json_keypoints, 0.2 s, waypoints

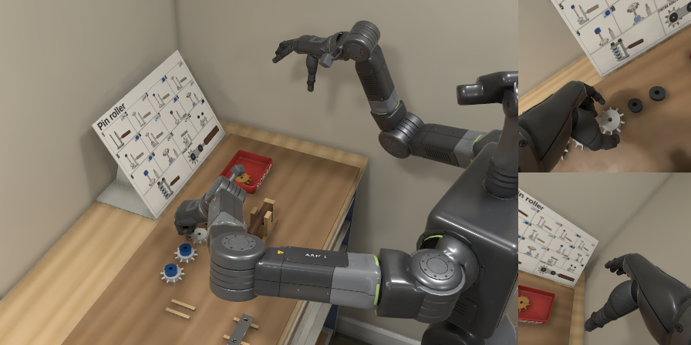R 597 -183 331, 38 -1 -92, 92 0 38, 96, tips 15 -12 123, 21 106 124, 4 106 125, -13 107 122, -28 104 102. L 614 181 37, 4 -15 -99, -97 -26 -1, 42, tips 15 -7 124, 15 -86 125, 7 -43 74, -9 -40 66, -21 -39 60. Base. Camera -148 914 1100, 47 -61 -64, -78 -62 1
{"right": {"points": [551.2, -182.1, 441.6, 543.8, -182.9, 308.5, 650.9, -182.6, 353.1], "thumb": [15.0, -12.1, 123.1], "index": [21.1, 105.7, 124.2], "middle": [4.0, 106.3, 125.3], "ring": [-12.5, 106.7, 121.6], "little": [-28.1, 104.4, 102.2]}, "left": {"points": [608.9, 198.8, 155.3, 584.1, 173.0, 36.6, 644.3, 188.9, 36.9], "thumb": [15.3, -7.5, 124.2], "index": [14.8, -86.0, 125.3], "middle": [6.5, -43.5, 73.9], "ring": [-9.5, -40.0, 65.8], "little": [-21.1, -38.9, 59.5]}, "base": [0.0, 0.0, 0.000]}

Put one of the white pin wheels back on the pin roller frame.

{"right": {"points": [551.4, -182.0, 441.5, 544.0, -182.9, 308.4, 651.1, -182.5, 353.0], "thumb": [14.9, -12.0, 123.1], "index": [21.1, 105.6, 124.2], "ring": [-12.6, 106.7, 121.6]}, "left": {"points": [608.5, 199.4, 143.9, 584.0, 173.5, 25.2, 644.0, 189.4, 25.6], "thumb": [15.3, -7.8, 124.1], "index": [15.0, -86.0, 125.1], "middle": [6.6, -43.5, 74.0], "ring": [-9.5, -39.3, 65.8], "little": [-21.5, -38.8, 59.1]}, "base": [-0.1, 0.0, 0.000]}
